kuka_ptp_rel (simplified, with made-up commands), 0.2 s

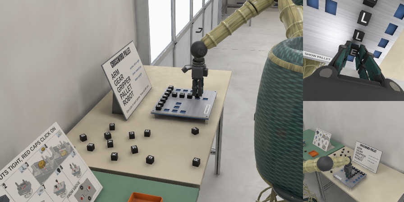R joints 143 53 19 121 -75 -56 29, 609 -377 83, 1 1 -100, 25 -97 0, 24. Torso joints 633. Base. Camera -72 1139 833, 49 -76 -43, -85 -52 -4

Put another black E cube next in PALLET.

PTP_REL {A1 -0.45, A2 -0.06, A3 -0.29, A4 -0.11, A5 -0.32, A6 0.57, A7 0.48}
GRIP(0.3)
